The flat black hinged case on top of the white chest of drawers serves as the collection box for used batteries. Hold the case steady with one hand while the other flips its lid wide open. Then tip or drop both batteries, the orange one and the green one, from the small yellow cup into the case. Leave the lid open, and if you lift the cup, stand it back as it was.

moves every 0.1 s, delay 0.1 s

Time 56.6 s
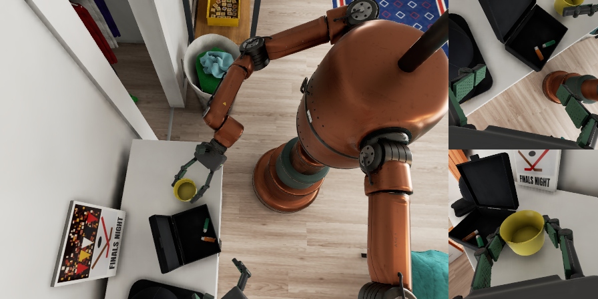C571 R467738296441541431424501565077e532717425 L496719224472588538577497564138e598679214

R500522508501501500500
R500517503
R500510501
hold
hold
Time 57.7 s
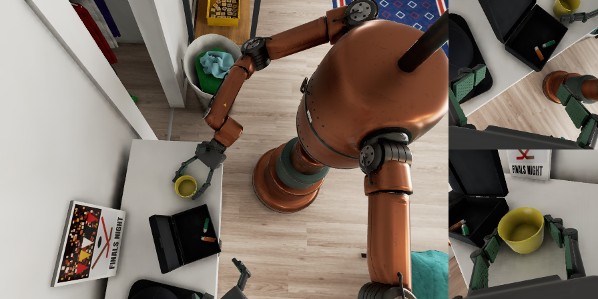C571 R467746297440542432425500566095e533721426 L496719224472588538577497564138e598679214

hold
R501498502500500500534
R507492509
R514484517501500499500
R522475525503500497500
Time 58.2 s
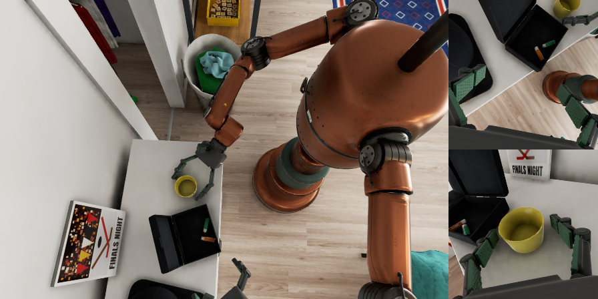C571 R468745298440542432425500566111e533720427 L496719223472588538577497564138e598679214

R525468528506500495500
R522466524510500491500
R516466519514500487500
R512468513517500485500
R510469510517500485500
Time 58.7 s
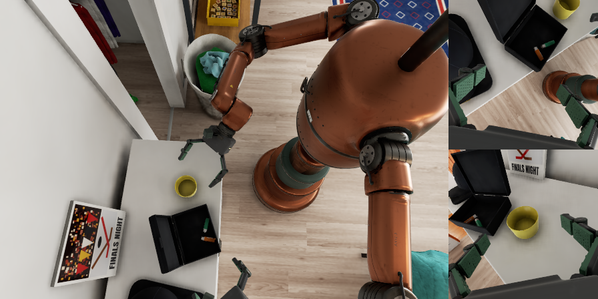C571 R476732309444554437425500566138e529712435 L496719224472588538577497564138e598679214

R510472509516500486500
R509476508513499488500
R506484505509499492500
hold
R501498501
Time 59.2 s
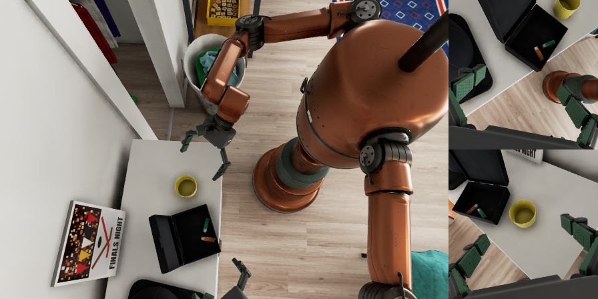C571 R480721312457575450425500566138e524694428 L496719224472588538577497564138e598679214

hold
hold
hold
hold
hold
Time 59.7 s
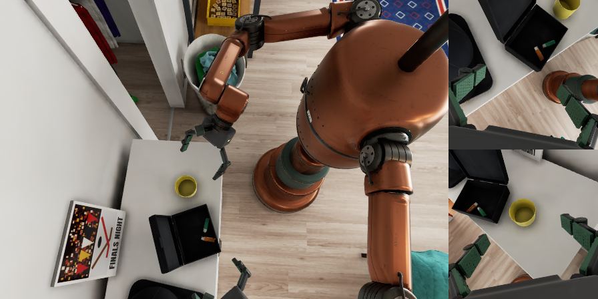C571 R480721312458576451425500566138e524693427 L496719224472588538577497564138e598679214

hold
hold
hold
hold
hold
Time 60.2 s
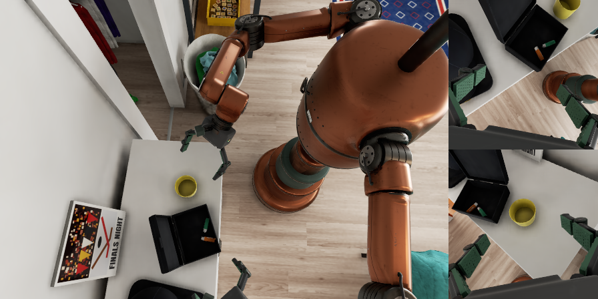C571 R480721312458576451425500566138e524693427 L496719224472588538577497564138e598679214

done
